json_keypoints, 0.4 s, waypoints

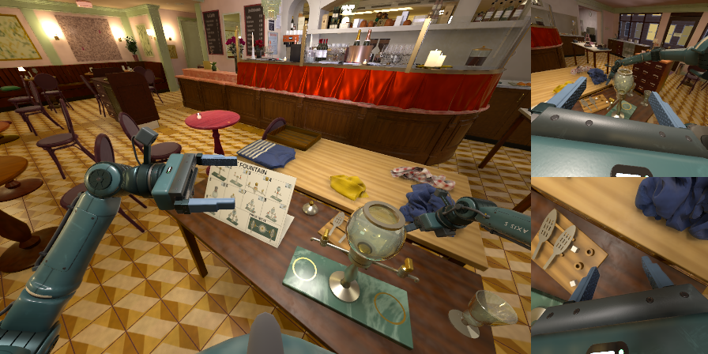R 540 -552 896, 41 2 -91, 7 -100 0, 76. L 400 69 1226, 9 -99 -7, -99 -9 -11, 110. Base. Head 0 36. Camera 115 -1 1439, 81 0 -59, 0 -100 0
{"right": {"points": [490.7, -554.4, 1005.3, 537.1, -503.8, 895.9, 543.3, -599.2, 896.2]}, "left": {"points": [389.1, 187.7, 1234.0, 336.0, 62.9, 1218.5, 464.7, 74.1, 1232.7]}, "base": [0.0, 0.0, 0.000], "head": [0.000, 0.628]}

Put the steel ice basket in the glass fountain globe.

{"right": {"points": [492.0, -553.4, 1005.0, 538.1, -502.8, 895.5, 544.4, -598.2, 895.8]}, "left": {"points": [390.7, 188.5, 1233.2, 337.6, 63.7, 1217.8, 466.3, 74.9, 1231.8]}, "base": [32.9, 10.7, 0.144]}
